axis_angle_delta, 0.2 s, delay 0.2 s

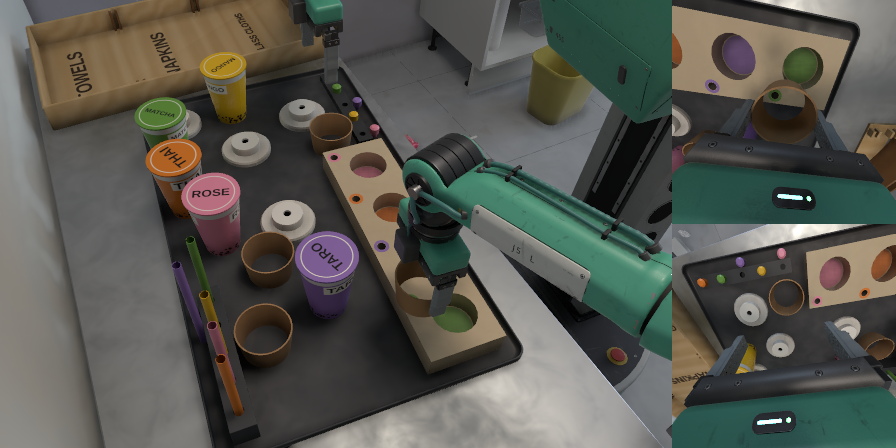R 492 -243 957, 0 0 -100, 0 100 0, 110. L 496 192 866, 0 1 -100, 3 100 1, 81. Camera 764 570 1516, -22 -61 -76, -94 35 -1

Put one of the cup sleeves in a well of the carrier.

right position: 0.1 0.0 0.0
left position: -4.3 -7.8 -1.2; rotation: -0.06 0.04 -1.00 5.5; gripper: 8.1
